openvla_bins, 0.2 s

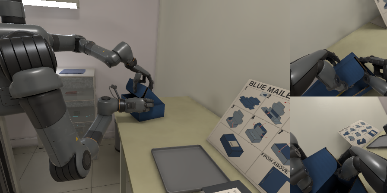R 23 31 891, 63 4 78, 78 1 -63, 0, tips 19 38 123, 24 55 126, 6 51 124, -14 43 57. L -15 -39 936, -4 95 32, -88 12 -46, 69, tips 18 -6 124, 28 -91 125, 6 -91 125, -13 -40 67. Base. Camera 407, 4 -95 -32

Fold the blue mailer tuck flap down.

128 128 128 128 128 128 0 128 128 128 128 128 128 128 128 128 128 128 128 121 121 121 122 124 137 180 128 129 128 128 128 128 128 128 128 128 128 128 128 128 128
